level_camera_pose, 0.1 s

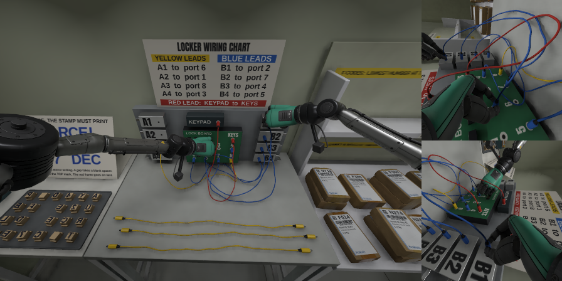R 223 353 534, 2 67 75, -100 0 3, 1, tips 14 33 124, 16 55 126, 6 44 64, -10 43 56, -22 41 51. L -19 491 538, 1 67 75, -100 0 2, 2, tips 17 -34 124, 18 -56 125, 7 -45 63, -10 -43 57, -22 -41 51. Base. Head 0 36. Camera 609, 0 63 78, 100 0 0
R556588383502567575400500503001t500500500i500500500m500500500r500500500l500500500 L495623384501567575400500502002t500500500i500500500m500500500r500500500l500500500 B500500500 E500500

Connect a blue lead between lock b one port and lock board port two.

R556589385502566575400500504000t500514496i502487496 L495623387501566575400499502000t500485495i501514495m500500501l500500501 E501500
